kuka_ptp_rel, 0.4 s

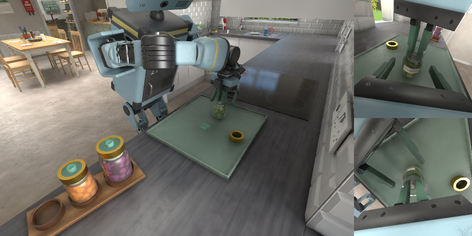R joints 122 13 -103 93 -78 79 3, 460 -3 996, -1 1 -100, 97 -26 -1, 15. L joints 67 48 -67 115 -76 24 -46, 452 31 977, 22 -94 -26, -97 -23 0, 90. Torso joints 458. Base. Camera 742 -659 1381, -53 63 -57, 78 63 -2

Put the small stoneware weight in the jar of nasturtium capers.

R: PTP_REL {A1 0.20, A2 0.02, A3 0.10, A4 0.09, A5 0.05, A6 0.10, A7 0.08}
R: GRIP(15.0)
L: PTP_REL {A1 3.25, A2 -5.34, A3 -4.48, A4 -3.43, A5 -5.00, A6 -2.53, A7 4.67}
SET_torso({t1 -0.8})
